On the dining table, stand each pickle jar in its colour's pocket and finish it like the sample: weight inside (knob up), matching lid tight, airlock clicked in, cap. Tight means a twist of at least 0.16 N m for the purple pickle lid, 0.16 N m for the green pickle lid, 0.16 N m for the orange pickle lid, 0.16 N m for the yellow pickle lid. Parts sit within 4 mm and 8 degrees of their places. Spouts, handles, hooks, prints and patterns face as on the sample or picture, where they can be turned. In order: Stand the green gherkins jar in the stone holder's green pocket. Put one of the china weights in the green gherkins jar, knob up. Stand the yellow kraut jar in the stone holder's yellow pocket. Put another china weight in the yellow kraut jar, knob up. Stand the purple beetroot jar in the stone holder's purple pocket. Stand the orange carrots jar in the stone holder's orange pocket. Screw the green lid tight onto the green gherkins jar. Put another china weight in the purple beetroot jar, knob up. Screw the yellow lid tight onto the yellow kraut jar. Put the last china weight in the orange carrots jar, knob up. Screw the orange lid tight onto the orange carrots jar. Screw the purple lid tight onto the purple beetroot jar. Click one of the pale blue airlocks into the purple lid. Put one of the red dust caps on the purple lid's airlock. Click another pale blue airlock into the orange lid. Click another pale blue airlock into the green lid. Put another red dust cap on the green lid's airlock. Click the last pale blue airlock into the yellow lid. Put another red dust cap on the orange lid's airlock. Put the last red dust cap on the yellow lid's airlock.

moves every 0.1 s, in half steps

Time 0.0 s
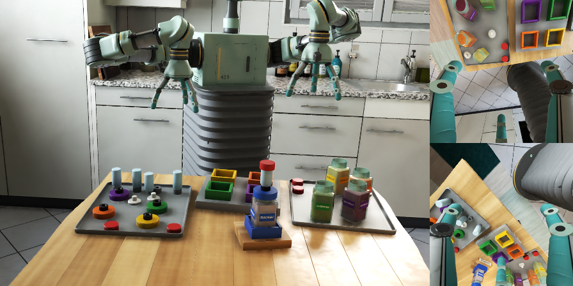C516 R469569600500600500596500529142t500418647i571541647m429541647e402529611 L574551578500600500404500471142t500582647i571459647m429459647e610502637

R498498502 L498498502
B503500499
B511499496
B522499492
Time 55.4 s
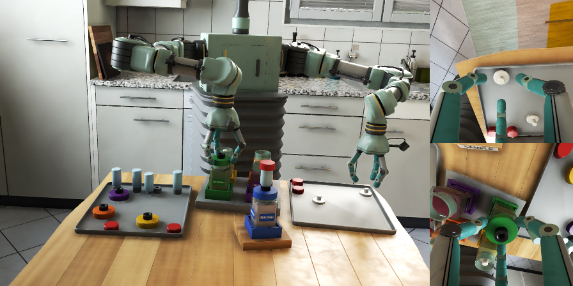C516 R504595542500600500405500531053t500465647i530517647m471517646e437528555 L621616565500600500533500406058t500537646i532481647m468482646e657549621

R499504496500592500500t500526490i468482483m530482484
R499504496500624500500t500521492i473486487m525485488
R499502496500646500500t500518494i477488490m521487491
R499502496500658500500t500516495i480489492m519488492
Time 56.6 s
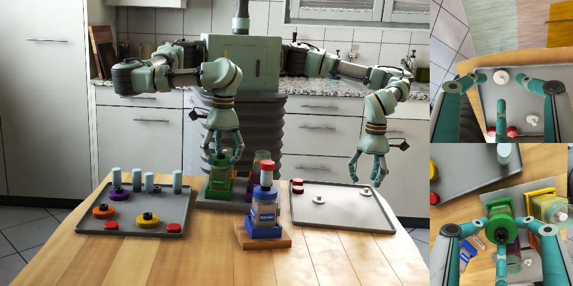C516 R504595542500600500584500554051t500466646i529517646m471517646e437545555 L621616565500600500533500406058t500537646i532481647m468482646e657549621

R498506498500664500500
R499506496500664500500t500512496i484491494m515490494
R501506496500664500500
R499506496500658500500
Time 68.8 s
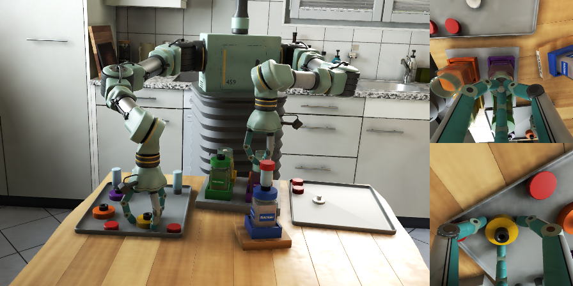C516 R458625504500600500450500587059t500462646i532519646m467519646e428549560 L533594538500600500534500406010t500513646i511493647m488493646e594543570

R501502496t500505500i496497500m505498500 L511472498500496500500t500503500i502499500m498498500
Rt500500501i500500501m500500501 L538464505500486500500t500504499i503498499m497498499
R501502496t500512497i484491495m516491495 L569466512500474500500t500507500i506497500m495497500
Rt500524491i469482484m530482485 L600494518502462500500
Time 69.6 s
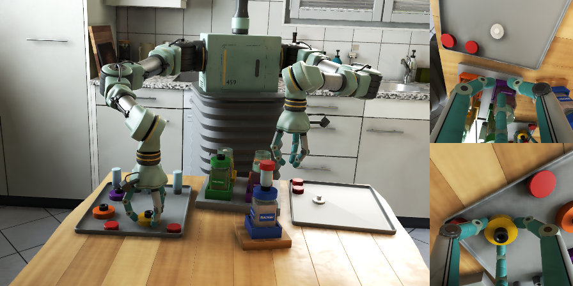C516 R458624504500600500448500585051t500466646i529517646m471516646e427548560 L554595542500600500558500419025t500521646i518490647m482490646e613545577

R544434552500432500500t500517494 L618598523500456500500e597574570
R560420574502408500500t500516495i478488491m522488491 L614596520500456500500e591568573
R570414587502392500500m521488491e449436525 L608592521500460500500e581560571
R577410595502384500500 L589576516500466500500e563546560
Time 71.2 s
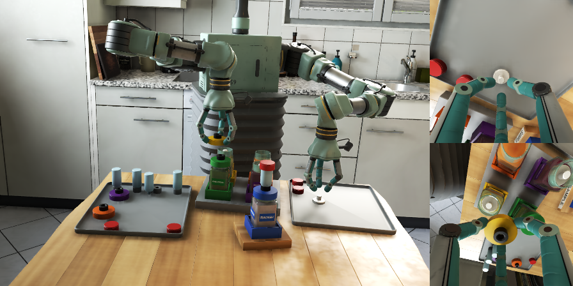C516 R503585563500600499485499401051t500466646i529517646m471517646e434517558 L579616548500600499582500442025t500521646i518490647m482490646e631560592

R550500564502420500500
R532502538502450500500
hold
hold
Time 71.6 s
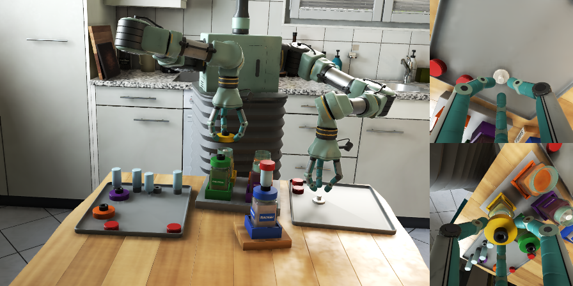C516 R508585569499600500513500401051t500466646i529517646m471517646e441515555 L579616548500600499582500442025t500521646i518490647m482490646e631560592

R502502498
hold
hold
R503506496500482500500
R504512499500458500500
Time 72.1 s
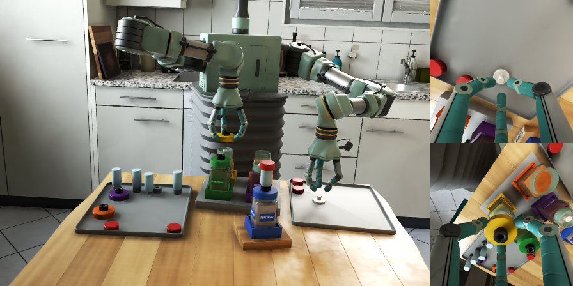C516 R508585569500600500515500401051t500466646i529517646m471517646e441515555 L579616548500600499582500442025t500521646i518490647m482490646e631560592

R506522499500422500500
R506532501500394500500
R504538499500384500500
R502542498500394500500
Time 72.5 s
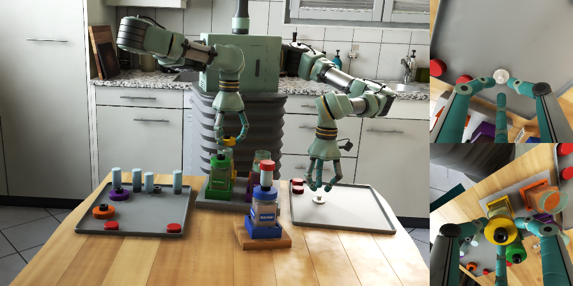C516 R509589570500600500555500417051t500466646i529517646m471517646e443515555 L579616548500600499582500442025t500521646i518490647m482490646e631560592

R502540498502424500500
R500536498502462500500
R500526498500526500500
R501516496500584500500
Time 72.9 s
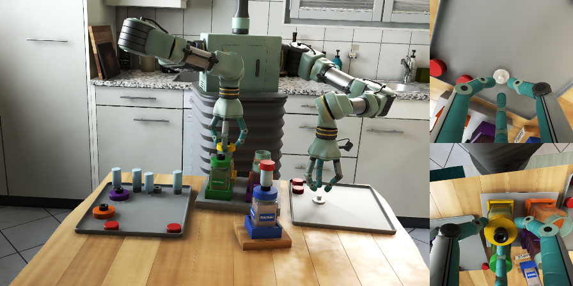C516 R509593570499600500577500436051t500466646i529516646m471517645e444516554 L579616548500600499582500442025t500521646i518490647m482490646e631560592

R499514496500628500500t500516495i478489491
R499512496500652498500t500516495i476489490m520488492
R499510496500662498500t500517495i476488490m521487492
R498508498500664498500t500518494m523487490
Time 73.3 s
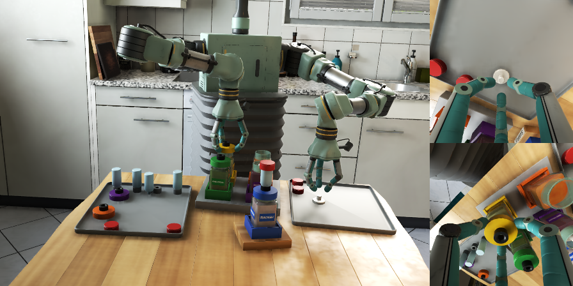C516 R509594569500600500521500402051t500466646i528517646m471517645e442521554 L579616548500600499582500442025t500521646i518490647m482490646e631560592

R498508498500666500500i477487490
R498508498502666500500
R498508498502666500500
R500508498502666500500
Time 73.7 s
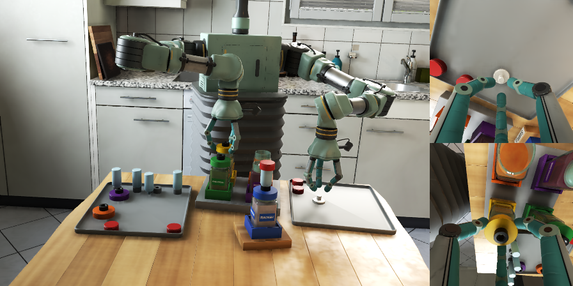C516 R508594569500600500452500412051t500466646i528517646m471517645e441527553 L579616548500600499582500442025t500521646i518490647m482490646e631560592

R500508500500666500500
R500508500500666500500e498554500 Le511498508
R500508500500666500500
R500508500502666500500t500517494i477487490m522486490
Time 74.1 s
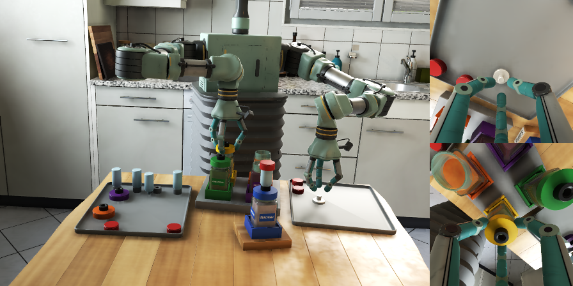C516 R508595570500600499401500486051t500466646i529517646m472518645e440535554 L579616548500600499582500442025t500521646i518490647m482490646e631560592

R502508500502666500500
R502508500502666500500
R502508500500666500500
R502508500500666498500t500518493i475486489m522485490
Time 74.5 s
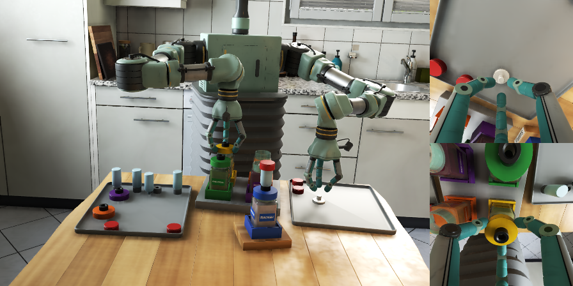C516 R508595570499600500416500555051t500466646i529517646m472518645e440542554 L579616548500600499582500442025t500521646i518490647m482490646e631560592

R502508500500666498500
R504506501500666498500e513560506
R504506501500666500500
R504506499500666500500t500521492i473486488m525485489e511542504
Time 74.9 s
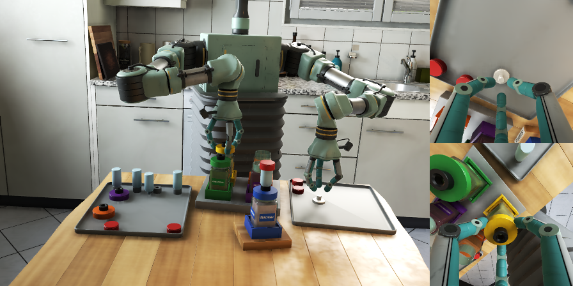C516 R508595570500600500483500599051t500465646i529516645m472516645e441550555 L579616548500600499582500442025t500521646i518490647m482490646e631560592

R504508499500666500500t500523492i472486488m526484488e508522501
R504508499500666498500i472486487e508506501
R504508499500666498500e502504500
R503508496500666498500e504502501
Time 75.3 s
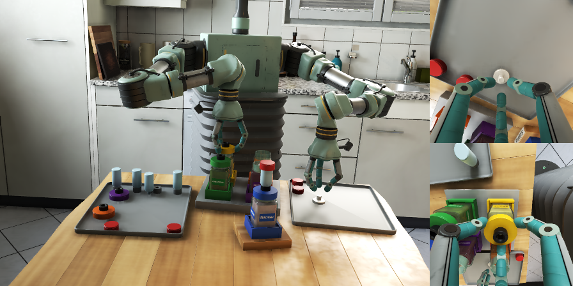C516 R509595570500600500569500572051t500465646i529516645m472516645e442553555 L579616548500600499582500442025t500521646i518490647m482490646e631560592

R503508496500666500500e506512501
R503508496500658500500t500522492i473486488m525485488
R503506496500620500500
R502506498500576500500
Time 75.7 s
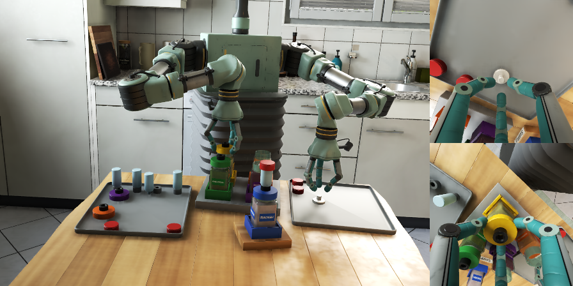C516 R509595570500600500600500503051t500465646i528516645m471516645e443555556 L579616548500600499582500442025t500521646i518490647m482490646e631560592

hold
hold
hold
hold
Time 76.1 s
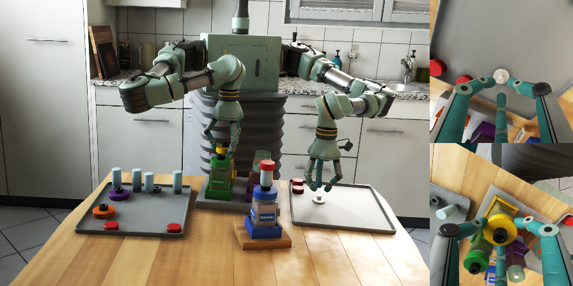C516 R509595570500600500599500487051t500465646i528516645m471516645e443556556 L579616548500600499582500442025t500521646i518490647m482490646e631560592

R500504498500500500500t500517494i480489492m520489492
R500500498500498500500t500506498i493496498m507496498
R500500498500496500500t500499500i501500500m499500500
R500500498500492500500t500498500i502501500m499501500
R500500498500472500500t500497500i503501500m498501500
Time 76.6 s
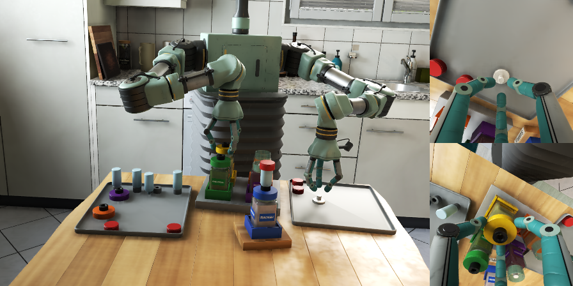C516 R509595570500600500599500489055t500463646i530517645m469517646e443556556 L579616548500600499582500442025t500521646i518490647m482490646e631560592

R500500498500446500500t500497500i503501500m498502500
R500502498502410500500i502501500
R500502498502380500500t500499500
R501502496502360500500i502502500m499501500
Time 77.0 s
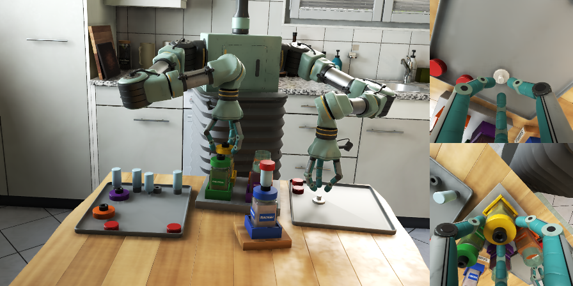C516 R509595570500600500597500524060t500460646i532518645m467518646e442553555 L579616548500600499582500442025t500521646i518490647m482490646e631560592

R501502496500350500500i503502501m498501501
R501502496500346500500t500499501m498502501
R500502498500344500500
R502502498500342500500
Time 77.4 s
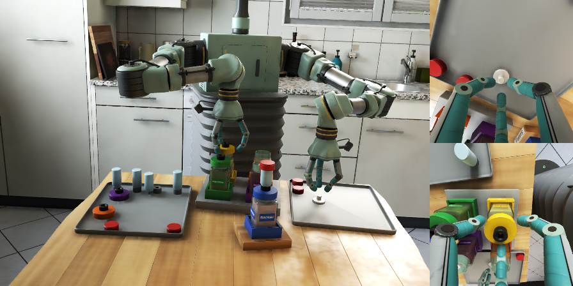C516 R509595570500600500562500579064t500460646i534520646m465520647e441545554 L579616548500600499582500442025t500521646i518490647m482490646e631560592

R502502498500342500500
R502502498500342500500i501500500
R500502498502342500500
R500504498502342500500
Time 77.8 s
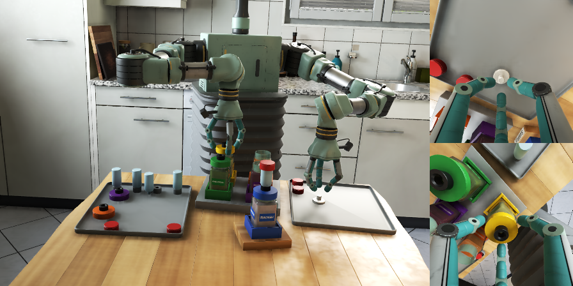C516 R509595570500600500487500599065t500459647i535520646m465520647e441537553 L579616548500600499582500442025t500521646i518490647m482490646e631560592

R501504496502342500500
R501502496500342500500
R501502496500342500500
R500502498500342500500
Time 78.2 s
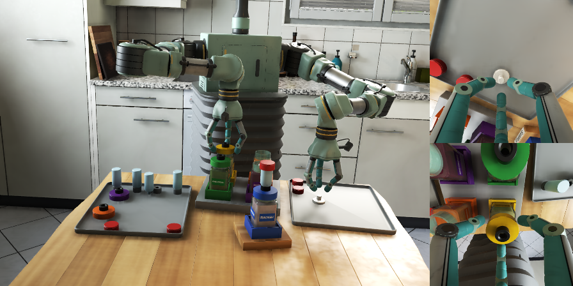C516 R509595570500600500414500551065t500459647i535520646m465520647e441530553 L579616548500600499582500442025t500521646i518490647m482490646e631560592

R500502498500348500500
R500502498500386500500
R501502496500430500500
hold
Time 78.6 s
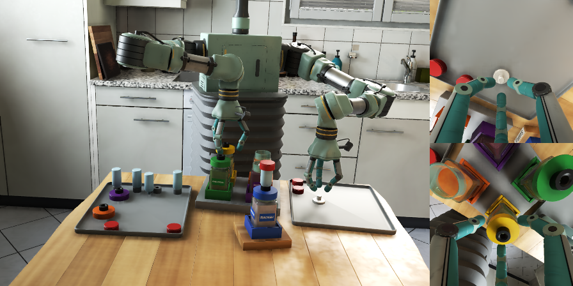C516 R509595570500600500401500489065t500459647i535520646m465520647e442525553 L579616548500600499582500442025t500521646i518490647m482490646e631560592

hold
hold
hold
Rt500504500i497498500m504498500
R500502498502502500500t500505500i496498500
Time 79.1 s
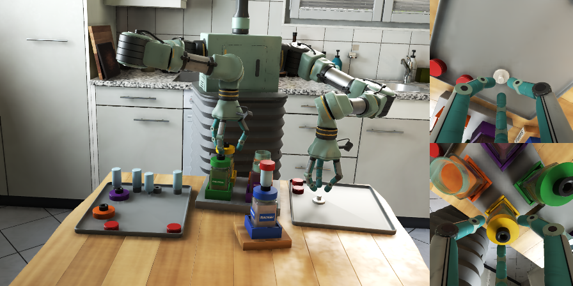C516 R509595570500600500401500484064t500460647i535520646m465520647e442524553 L579616548500600499582500442025t500521646i518490647m482490646e631560592

R500502498502504500500t500505500m504497500
R500502498500510500500t500505500i496498500m504498500
R500504498500528500500t500504499i495497499m505497499
R500504498500554500500t500512496i484491495m516491494
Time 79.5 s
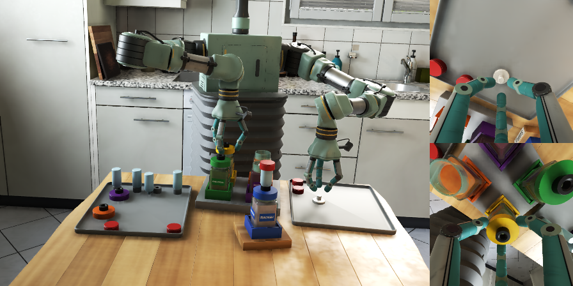C516 R509595570500600500401500488055t500466647i533518647m470518647e442525553 L579616548500600499582500442025t500521646i518490647m482490646e631560592

R500504498500592500500t500518493i475487490m524486489
R503504496500624500500t500516494i476488491m521487491
R501502496500646500500t500514495i477489492m519488492
R502502498500658500500i479489493m518489493
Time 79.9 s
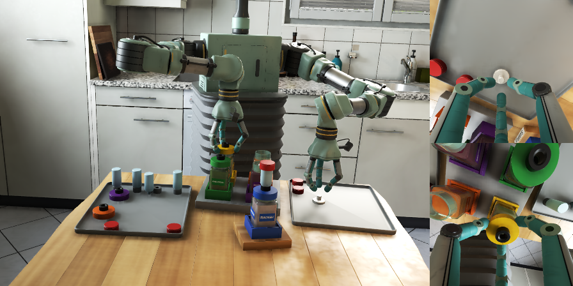C516 R509595570500600500408500539051t500468646i532517646m472517646e441529553 L579616548500600499582500442025t500521646i518490647m482490646e631560592

R500504498500662500500
R502504498500664500500t500513496i479490493
R500504498500666500500m517490494
R500504498500666500500
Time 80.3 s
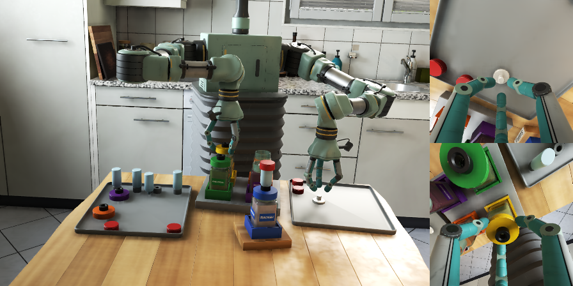C516 R509595570500600500465500594052t500467646i532517646m471516646e441536553 L579616548500600499582500442025t500521646i518490647m482490646e631560592

R500504498500666500500
R502506498500666498500
R502506500500666498500i481491493m517491493
R502506500500666498500t500513496
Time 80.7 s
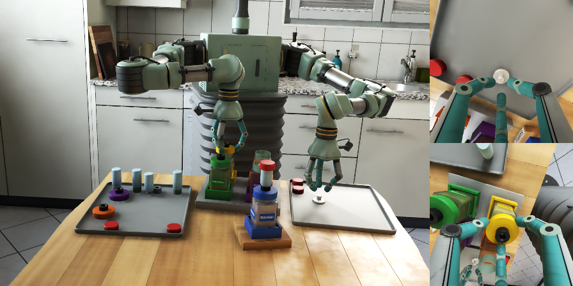C516 R509595570500600499547501588052t500467646i531517646m471516646e441544554 L579616548500600499582500442025t500521646i518490647m482490646e631560592

R502506500500664500500i482491494m517492494
R502506498502664500500
R502506498502664500500
R502506498502658498500
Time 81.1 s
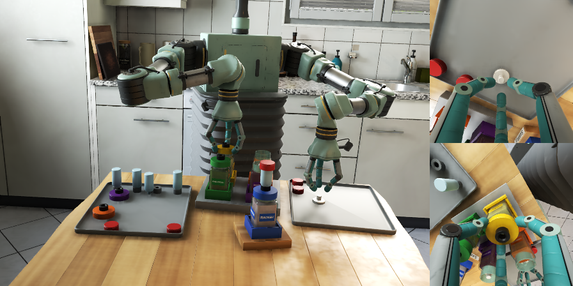C516 R508595570500600499594501535052t500467646i531517646m471516646e442552555 L579616548500600499582500442025t500521646i518490647m482490646e631560592

R502506498500620500500
R504506499500574500500
R504506499
hold
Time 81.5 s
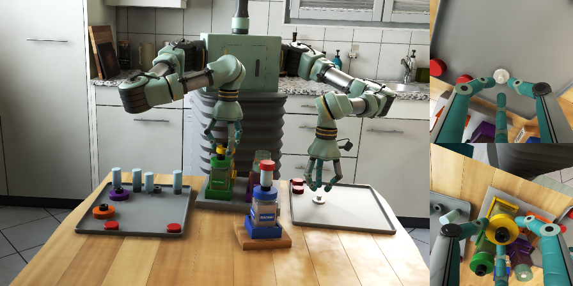C516 R508595570499600499597500474052t500467646i531517646m471516646e443557556 L579616548500600499582500442025t500521646i518490647m482490646e631560592

hold
Ri482490493
Rt500510497i486492496m513494496
R504504501t500503499i495497499m505498499
R504502501502496498500t500499500i501501500m499500500
R504502501502494498500t500498500i502501500m498501500
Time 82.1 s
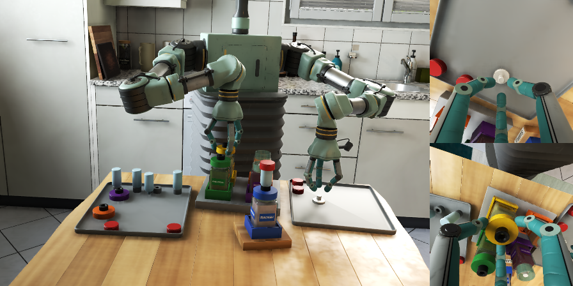C516 R508595570499600500596500473054t500465646i532517646m470516646e443557556 L579616548500600499582500442025t500521646i518490647m482490646e631560592

R504504501502488500500t500497500i503502500m498502500
R502504498500470500500t500497500i504502500m497503500
R502502498500444500500t500495500i502502500m496504500
R503502496500404500500
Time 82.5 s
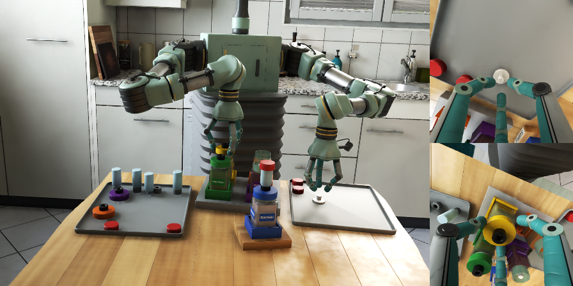C516 R509595570500600500599500484062t500461646i535519646m466519646e443556556 L579616548500600499582500442025t500521646i518490647m482490646e631560592

R501502496500370500500
R501502496500344500500i501501500e494450491
R501502496502332500500
R500502498502328500500
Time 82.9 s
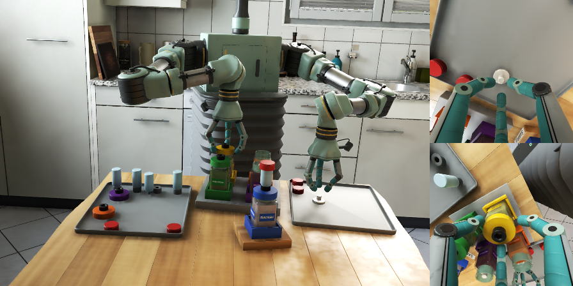C516 R509595570500600500586500551066t500459646i535520646m464521646e442550555 L579616548500600499582500442025t500521646i518490647m482490646e631560592

R500502498502326500500t500500501
R500502498500326500500
R500502498500324500500
R500502498500324500500
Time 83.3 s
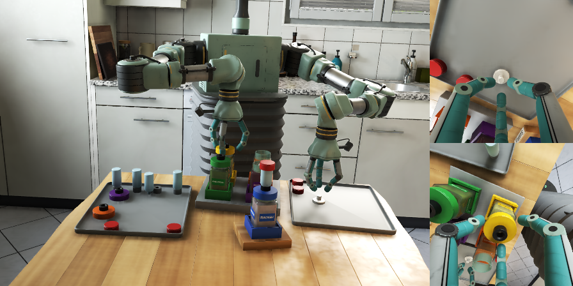C516 R509595570500600500516500599066t500459647i536520646m464521646e441541554 L579616548500600499582500442025t500521646i518490647m482490646e631560592

R500502498502324500500
R500504498502324500500
R501504496502324500500
R501504496500324500500
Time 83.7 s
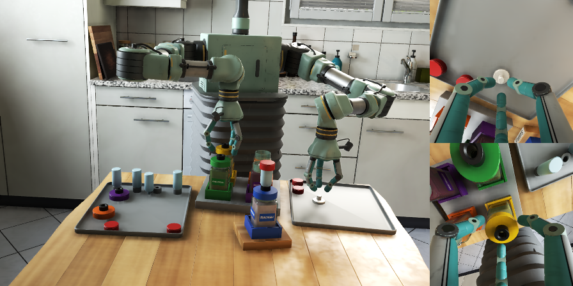C516 R509595570500600500442500582066t500459647i536520646m464521646e441533553 L579616548500600499582500442025t500521646i518490647m482490646e631560592

R501502496500324500500
R500502498500324500500
R500502498502324500500
R500502498502324500500
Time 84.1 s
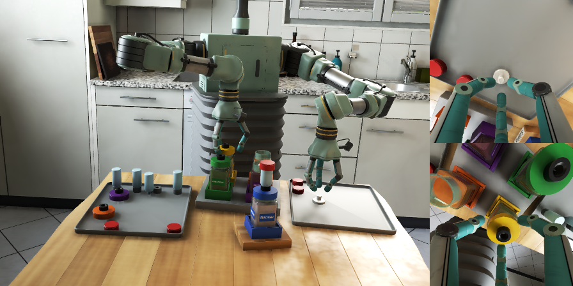C516 R509595570500600500400500496066t500459647i536520646m464521646e442526553 L579616548500600499582500442025t500521646i518490647m482490646e631560592

R501502496502332500500
R501502496500374500500
R501502496500422500500
hold
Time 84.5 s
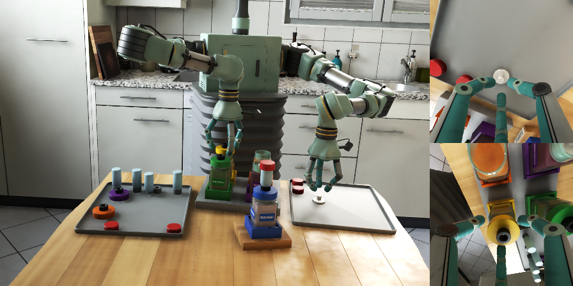C516 R509595570500600500428500431066t500459647i536520646m464521646e443520554 L579616548500600499582500442025t500521646i518490647m482490646e631560592

hold
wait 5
R502502498
hold
hold
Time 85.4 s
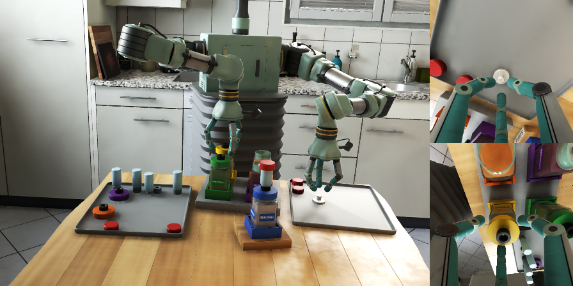C516 R509595570500600500432500427066t500459647i536520646m464521646e443520554 L579616548500600499582500442025t500521646i518490647m482490646e631560592

hold
Rt500505500i497499501m503498501 L500510498
R501502496500502500500t500506500i496498501m504498501 L500518498
R501502496500504500500i496498500m504498500 L500532498
R501502496500510500500t500504500i495497500m505497500 L501542496
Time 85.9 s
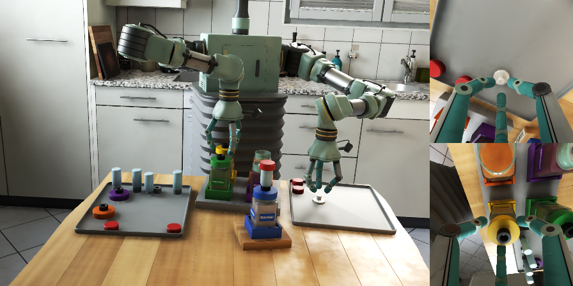C516 R509595570500600500432500427060t500463647i533519647m466519647e444520554 L579617548500600499582500442025t500521646i518490647m482490646e631561592

R500502498500528500500t500504499i495498499m504498499 L499544496
R500504498500554500500t500511496i486492495m514492495 L499538496
R502504498500586500500t500518493i476487490m524486490
R502504498500614500500t500515495i478489491m522487491
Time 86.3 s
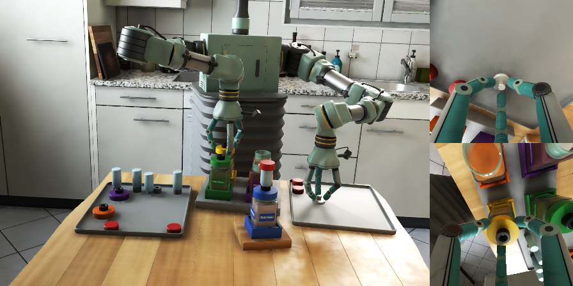C516 R509595570500600500422499438052t500469646i531516646m469518646e443521553 L579622548500600499582500442025t500521646i518490647m482490646e630564593

R500502498500634500500t500510497i481492494m518490494
R500502498500642498500t500510497
R500504498500646498500
R500504498500648500500i482493494m516490494
